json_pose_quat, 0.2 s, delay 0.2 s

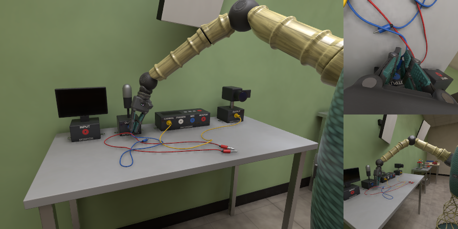R 912 -187 59, 13 34 -93, 50 79 36, 11. Base. Camera 209 443 372, 58 -77 -26, -80 -60 0
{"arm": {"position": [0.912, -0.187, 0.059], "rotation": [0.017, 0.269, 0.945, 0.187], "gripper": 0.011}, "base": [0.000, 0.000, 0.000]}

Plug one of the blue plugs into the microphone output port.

{"arm": {"position": [0.920, -0.192, 0.059], "rotation": [0.018, 0.269, 0.944, 0.187], "gripper": 0.000}}
